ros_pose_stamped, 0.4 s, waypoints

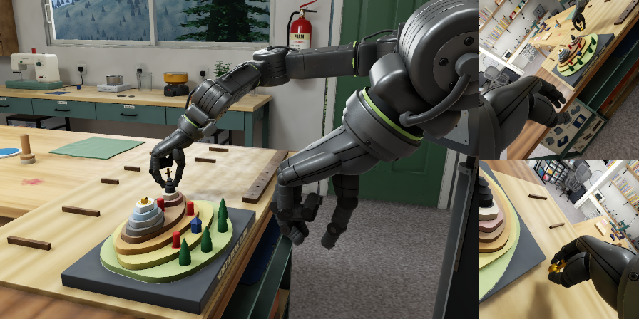R 625 -170 64, 1 0 -100, 99 -14 1, 13, tips 13 25 105, 21 49 106, 5 51 106, -8 34 51, -18 33 47. L 510 329 183, 0 0 -100, -72 70 0, 15, tips 13 -25 105, 20 -54 105, 6 -53 106, -8 -34 56, -18 -33 50. Base. Camera 663 649 366, -22 -93 -30, -97 23 1
right_pose: {position: {x: 0.6251, y: -0.1699, z: 0.0640}, orientation: {x: 0.753, y: 0.658, z: 0.002, w: 0.003}}
right_gripper: {position: 0.0127}
right_thumb: {thumb_x: 0.0127, thumb_y: 0.0248, thumb_z: 0.1048}
right_index: {index_x: 0.0207, index_y: 0.0495, index_z: 0.1059}
right_middle: {middle_x: 0.0052, middle_y: 0.0506, middle_z: 0.1056}
right_ring: {ring_x: -0.0079, ring_y: 0.0343, ring_z: 0.0513}
right_little: {little_x: -0.0179, little_y: 0.0331, little_z: 0.0467}
left_pose: {position: {x: 0.5103, y: 0.3295, z: 0.1832}, orientation: {x: 0.390, y: -0.921, z: -0.001, w: 0.001}}
left_gripper: {position: 0.0153}
left_thumb: {thumb_x: 0.0130, thumb_y: -0.0254, thumb_z: 0.1046}
left_index: {index_x: 0.0200, index_y: -0.0536, index_z: 0.1055}
left_middle: {middle_x: 0.0056, middle_y: -0.0530, middle_z: 0.1056}
left_ring: {ring_x: -0.0080, ring_y: -0.0336, ring_z: 0.0556}
left_little: {little_x: -0.0183, little_y: -0.0327, little_z: 0.0499}
base: {forward: 0.0000, left: 0.0000, turn_left: 0.000}

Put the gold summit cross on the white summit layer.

right_pose: {position: {x: 0.6390, y: -0.1115, z: 0.1440}, orientation: {x: 0.718, y: 0.696, z: -0.002, w: 0.001}}
right_gripper: {position: 0.0000}
right_thumb: {thumb_x: 0.0128, thumb_y: 0.0311, thumb_z: 0.1027}
right_index: {index_x: 0.0200, index_y: 0.0462, index_z: 0.1050}
right_middle: {middle_x: 0.0050, middle_y: 0.0471, middle_z: 0.1055}
right_ring: {ring_x: -0.0080, ring_y: 0.0345, ring_z: 0.0511}
right_little: {little_x: -0.0178, little_y: 0.0331, little_z: 0.0467}
left_pose: {position: {x: 0.5100, y: 0.3295, z: 0.1828}, orientation: {x: 0.386, y: -0.922, z: 0.003, w: 0.000}}
left_gripper: {position: 0.0161}
left_thumb: {thumb_x: 0.0131, thumb_y: -0.0262, thumb_z: 0.1052}
left_index: {index_x: 0.0195, index_y: -0.0530, index_z: 0.1054}
left_middle: {middle_x: 0.0055, middle_y: -0.0533, middle_z: 0.1057}
left_ring: {ring_x: -0.0080, ring_y: -0.0335, ring_z: 0.0555}
left_little: {little_x: -0.0181, little_y: -0.0332, little_z: 0.0495}
base: {forward: -0.0003, left: -0.0002, turn_left: 0.000}
